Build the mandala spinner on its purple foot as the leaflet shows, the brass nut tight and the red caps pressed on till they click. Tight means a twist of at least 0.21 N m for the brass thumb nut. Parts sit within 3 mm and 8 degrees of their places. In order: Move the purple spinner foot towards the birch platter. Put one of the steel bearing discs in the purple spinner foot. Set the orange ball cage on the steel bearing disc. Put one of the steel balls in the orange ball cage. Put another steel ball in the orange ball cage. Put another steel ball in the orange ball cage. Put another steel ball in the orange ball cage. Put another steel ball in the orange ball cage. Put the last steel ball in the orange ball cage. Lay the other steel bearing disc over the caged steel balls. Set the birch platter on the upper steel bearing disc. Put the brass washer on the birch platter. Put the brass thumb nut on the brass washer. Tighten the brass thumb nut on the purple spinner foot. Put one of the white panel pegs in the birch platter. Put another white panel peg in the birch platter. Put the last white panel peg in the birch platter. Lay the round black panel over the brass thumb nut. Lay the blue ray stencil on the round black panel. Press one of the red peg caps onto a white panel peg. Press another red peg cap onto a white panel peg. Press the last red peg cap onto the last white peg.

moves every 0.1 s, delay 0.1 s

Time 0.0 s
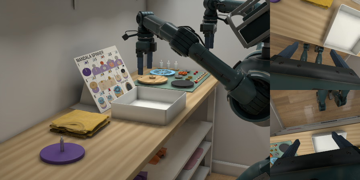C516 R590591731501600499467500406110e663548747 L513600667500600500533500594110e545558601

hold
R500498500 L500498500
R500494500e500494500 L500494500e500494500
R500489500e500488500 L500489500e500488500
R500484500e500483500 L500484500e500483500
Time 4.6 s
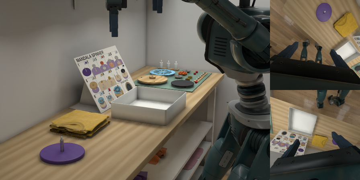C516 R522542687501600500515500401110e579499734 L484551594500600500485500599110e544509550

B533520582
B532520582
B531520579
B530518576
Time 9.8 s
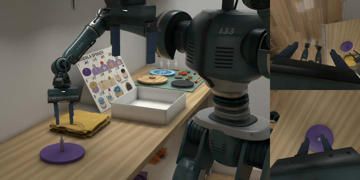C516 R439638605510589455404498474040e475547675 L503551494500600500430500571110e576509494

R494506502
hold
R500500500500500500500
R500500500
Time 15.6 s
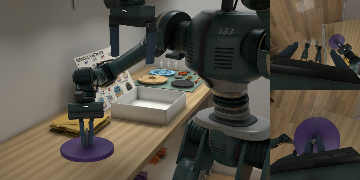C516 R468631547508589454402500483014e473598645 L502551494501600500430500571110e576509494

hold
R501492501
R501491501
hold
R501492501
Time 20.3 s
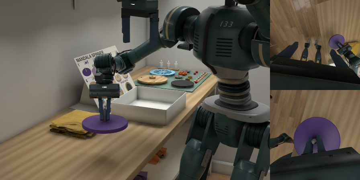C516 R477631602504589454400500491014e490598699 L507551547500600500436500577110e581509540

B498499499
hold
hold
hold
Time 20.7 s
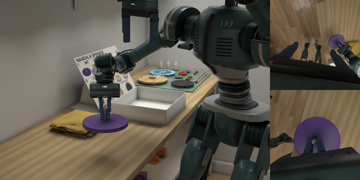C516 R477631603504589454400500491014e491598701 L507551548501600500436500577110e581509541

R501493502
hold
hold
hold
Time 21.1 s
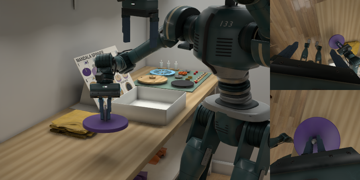C516 R477631604504589454400500491014e491598701 L507551548501600500436500577110e581509541

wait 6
R501493502
hold
hold
hold
hold
hold
B495501500
B483504500
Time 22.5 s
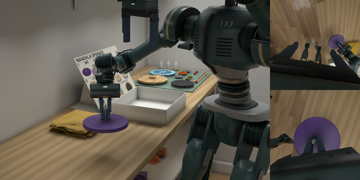C516 R478631604504589454400500491014e491598701 L507551548501600500436500577110e581509541

B467509499
B455512499
B449513499
B451512499
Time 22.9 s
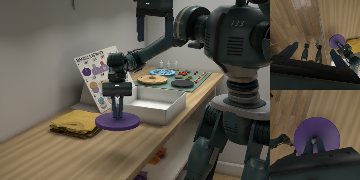C516 R491631611504589454400500491014e502598707 L521551554501600500436500577110e592509547

B460510499
B476507499
B491502500
B497498499
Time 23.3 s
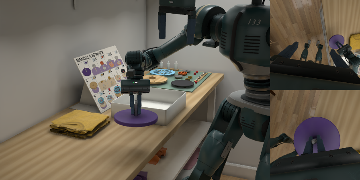C516 R506631618504589454400500492014e519598715 L535551562500600500436500577110e608509554

B493494499
B486490498
B479486497
B473483496
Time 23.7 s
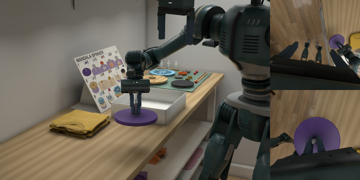C516 R506631623504589454400500492014e520598718 L535551566501600500437500577110e608509558

B468480496
B463477495
B458474494
B454472493
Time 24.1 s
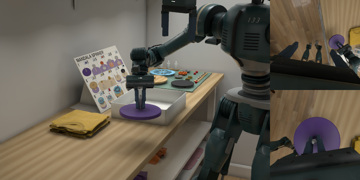C516 R511631640503589454400500494014e526598734 L539552583501600500438500578110e612509573

B451470493
B448467493
B445465493
B442463492
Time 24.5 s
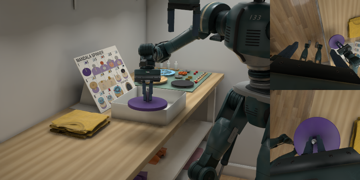C516 R519631666502589454400500496014e535598760 L546551609501600500439500580110e618509596

B441462491
B439461491
B438461491
B438462491
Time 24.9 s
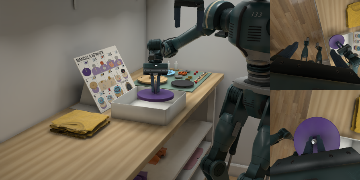C516 R529631698501589454400500498014e547598790 L554551640501600500441501581110e626509625

B438461491
B439461492
B441462492
B443464492
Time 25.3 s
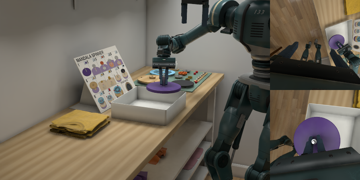C516 R540631730500589454400500501014e561598822 L564551671501600500444501583110e636509654

B445466492
B447467493
B451469493
B456472494
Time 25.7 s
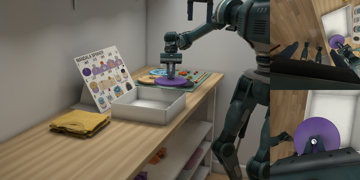C516 R551631758499589454400500503014e574598850 L573551699500600500445501584110e645509680

B460474494
B464477495
B469481496
B475484497
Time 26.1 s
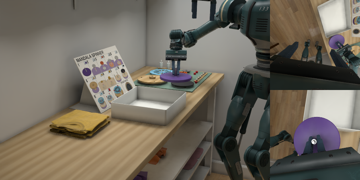C516 R559631778498589454400500505014e584598870 L580551718500600500447501585110e652509700

B481488497
B486491498
B492495499
hold
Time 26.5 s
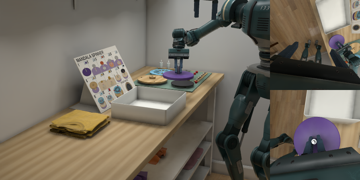C516 R563631787498589454400500505014e589598881 L584551727500600500447501585110e655509710

hold
hold
hold
hold
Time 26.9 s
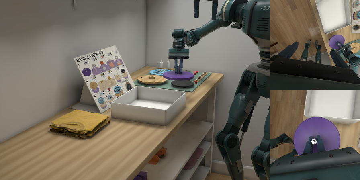C516 R562631787498589454400500505014e589598881 L584551727501600500447500585110e656509710

hold
hold
R495503507
R489513513
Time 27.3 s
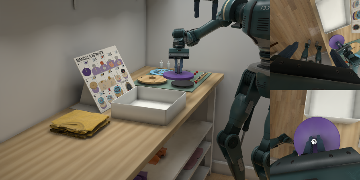C516 R562631787498588453400500505014e590598881 L584551727500600500447500585110e656509710

R484521518500502500500
R482522518
R481524520
R482523520500501501500
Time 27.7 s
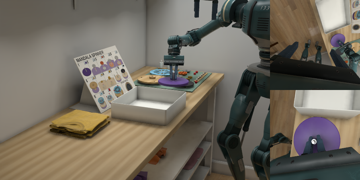C516 R555643793497588453400500506014e592599885 L584551727500600500447500585110e656509710

R485517517
R488510513499501500500
R493502508499501500500
hold
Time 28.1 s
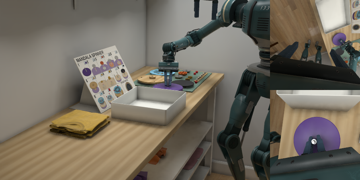C516 R549653799497588453400500508014e594600886 L584551727500600500447500585110e656509710

hold
hold
hold
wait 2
R500491500
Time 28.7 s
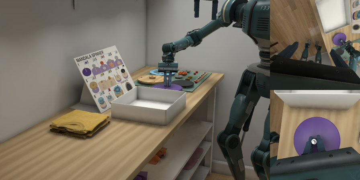C516 R549654800496588453400500508014e594600887 L584551727501600500447500585110e656509710

hold
hold
hold
R501495501
R501498501
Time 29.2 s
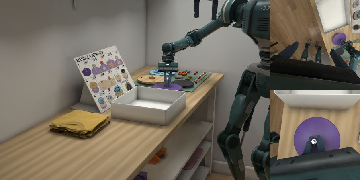C516 R549653799496588453400500508014e594600886 L584551727501600500447500585110e656509710

R501506501
R500511501
R501509501
R500502501
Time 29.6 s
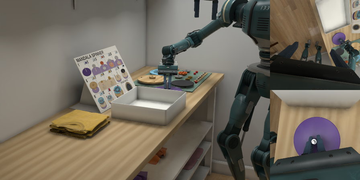C516 R549659799497588453400500508014e595602885 L584551727500600500447500585110e656509710

R500499501
R501500501
R501500502
R501499502
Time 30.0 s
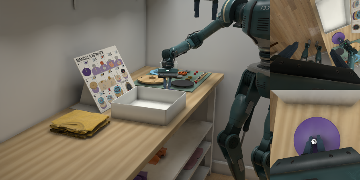C516 R548662799496588453400500508014e596603884 L584551727500600500447500585110e656509710

R501500502
hold
hold
R501506500501500501522
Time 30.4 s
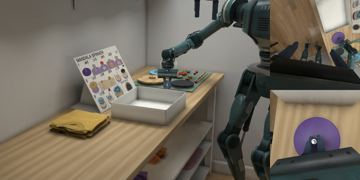C516 R548662799496588453400500508014e596603884 L584551727500600500447500585110e656509710

hold
hold
hold
R503503501500500499500
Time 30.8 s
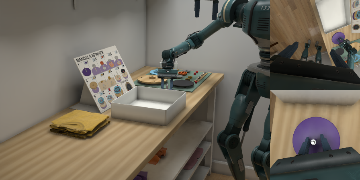C516 R548663799495588453400499508036e596603884 L584551727500600500447500585110e656509710

hold
hold
hold
R502490501500500500540
R502477501
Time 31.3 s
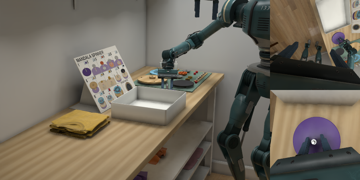C516 R548663799495588453400499508036e596603884 L584551727500600500447500585110e656509710

R500466501501501500500
R501465505501503499500
R504472518502508498500
R509482533503512497500
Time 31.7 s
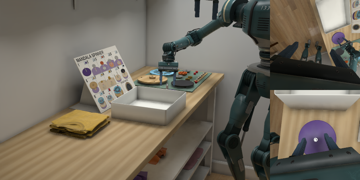C516 R549653800495588454400499510062e594598888 L584551727500600500447500585110e656509710

R512491545504515497500
R513498550504516497500
R513501551504516497500
R513502551504516497500
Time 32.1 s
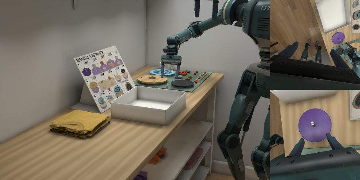C516 R554646818490591460405503531076e599586902 L584551727500600500447500585110e656509710

R513503551504516498500
R514503550504515497500
R514503550505515497500e490420492
R513503552505516497500
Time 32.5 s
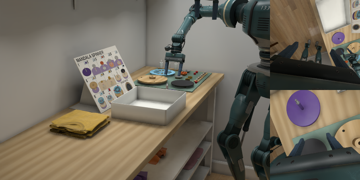C516 R560648839485594469415504553076e600555911 L584551727500600500447500585110e656509710

R513503554504517497500
R515504553504517497500
R515504553505516497500
R514504552505516497500
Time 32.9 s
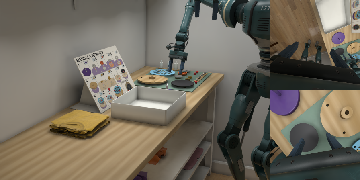C516 R566649862483596479431504572076e599533906 L584551727500600500447500585110e656509710

R514505552504516497500
R514506549504515497500
R512506540504512498500
R508506527503509498500
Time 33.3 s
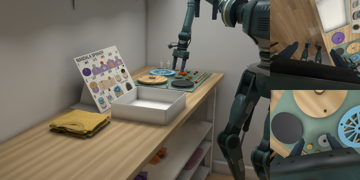C516 R572651884484598489450502586076e602526905 L584551727500600500447500585110e656509710

R504504514
hold
R500500501500500500500
hold
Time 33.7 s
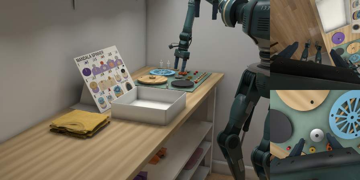C516 R574653891485599492457500590076e602527906 L584551727500600500447500585110e656509710

hold
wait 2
R500501499
R499502499
hold
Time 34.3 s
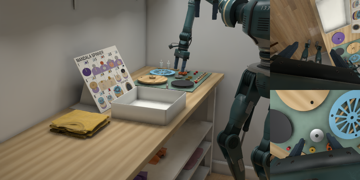C516 R574653891485599492457500590076e602527906 L584551727500600500447500585110e656509710

hold
hold
R500512503
R500524505
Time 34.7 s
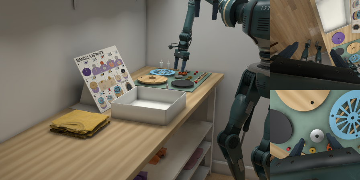C516 R574654891485599492457500590076e602527906 L584551727500600500447500585110e656509710

R500527505500501500500
R499520503
R499511501501500501500
hold
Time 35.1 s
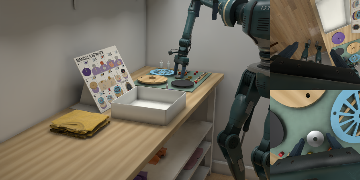C516 R574664892485599492458500591076e603537910 L584551727500600500447500585110e656509710

hold
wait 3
R500500501
hold
hold
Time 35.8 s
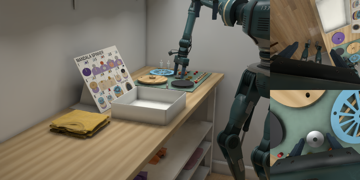C516 R574664892484598493457500590076e603539911 L584551727500600500447500585110e656509710

hold
R500500500500500500460
R500500500500500500460
R500500500500500500460
R500500500500500500460
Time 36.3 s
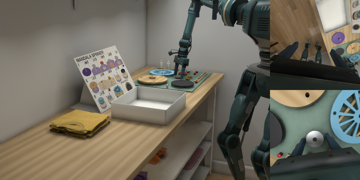C516 R574664893484598493457500590064e603539911 L584551727500600500447500585110e656509710

R500500500500500500460
R500500500500500500490
R500500500500500500490
R500500500500500500490
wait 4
R500488498
R499477493
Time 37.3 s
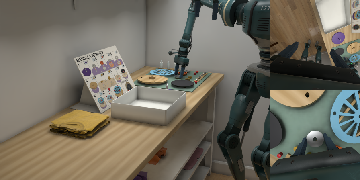C516 R574664893484598493457499590056e603539911 L584551727500600500447500585110e656509710

R496473478
R494478463
R491483451e500503501
R489489446e496516503
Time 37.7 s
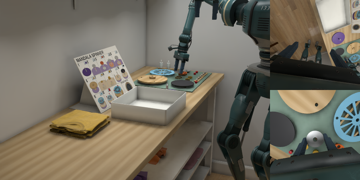C516 R572654884484598493457499590056e605532910 L584551727500600500447500585110e656509710

R489492445499501500500
R489493445
R490493445
R490494444
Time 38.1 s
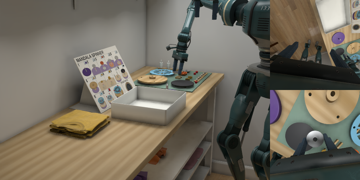C516 R567650861484598493458500591056e602542911 L584551727500600500447500585110e656509710

R489494445
R489494445
R490495445500500499500
R490495445
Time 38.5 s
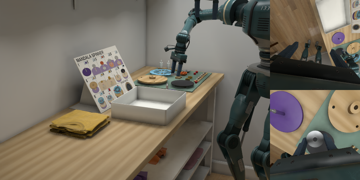C516 R563648840484598492457500590056e599571908 L584551727500600500447500585110e656509710

R490496445
R491498447
R493501457
R494503469
